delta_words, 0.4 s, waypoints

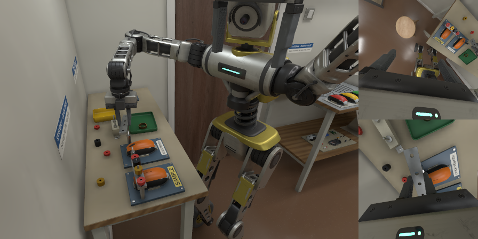R -210 436 715, 0 100 0, 99 0 11, 27. L 111 80 364, 0 100 0, -63 0 77, 110. Base. Camera 555, 1 51 86, 100 -1 0

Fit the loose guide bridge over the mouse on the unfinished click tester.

R right 29 down 10 near 56 ccw 12 close 8 L right 0 B500500500
